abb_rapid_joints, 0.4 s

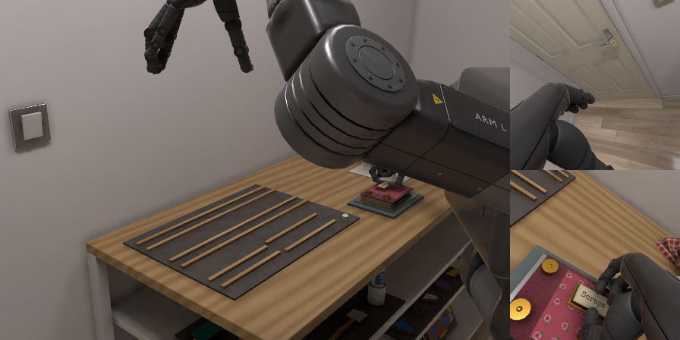R joints -38 33 75 79 70 -68 -31, 74 -727 40, 8 10 -99, 81 -58 1, 10, tips 18 29 106, 18 65 108, 7 44 65, -10 42 58, -22 41 52. L joints 112 22 -61 88 74 -112 59, 466 82 531, 0 0 -100, -100 0 0, 96, tips 15 12 123, 21 -106 124, 4 -106 125, -13 -107 122, -28 -104 102. Torso joints 360. Base. Camera 331 787 646, 8 -93 -35, -100 -9 0
T_ROB_R: MoveAbsJ [-37.6,32.6,75.3,79.1,69.8,-68.0,-30.5], vmax, fine, tool0;
T_ROB_R: g_MoveTo 10.5;
T_ROB_R: Set_thumb [17.7,28.9,106.4];
T_ROB_R: Set_index [18.0,64.6,107.7];
T_ROB_R: Set_middle [6.7,44.1,64.9];
T_ROB_R: Set_ring [-9.6,41.8,57.7];
T_ROB_R: Set_little [-21.7,41.1,51.9];
T_ROB_L: MoveAbsJ [111.6,22.4,-60.8,88.2,73.7,-111.7,59.0], vmax, fine, tool0;
T_ROB_L: g_MoveTo 96.0;
T_ROB_L: Set_thumb [15.1,12.0,123.1];
T_ROB_L: Set_index [21.1,-105.7,124.2];
T_ROB_L: Set_middle [4.0,-106.2,125.3];
T_ROB_L: Set_ring [-12.5,-106.9,121.5];
T_ROB_L: Set_little [-28.1,-104.4,102.2];
Set_torso [360.3];
Set_base [0.0,0.0,0.0];

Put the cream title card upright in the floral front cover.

T_ROB_R: MoveAbsJ [-37.4,32.9,74.9,78.5,69.6,-68.1,-30.2], vmax, fine, tool0;
T_ROB_R: g_MoveTo 0.0;
T_ROB_R: Set_thumb [18.1,31.2,105.1];
T_ROB_R: Set_index [18.5,61.1,106.4];
T_ROB_R: Set_middle [6.6,44.1,64.8];
T_ROB_R: Set_ring [-9.7,41.9,57.6];
T_ROB_R: Set_little [-21.2,40.7,52.1];
T_ROB_L: MoveAbsJ [111.6,22.4,-60.9,88.1,73.7,-111.7,59.0], vmax, fine, tool0;
Set_base [0.1,0.0,0.0];
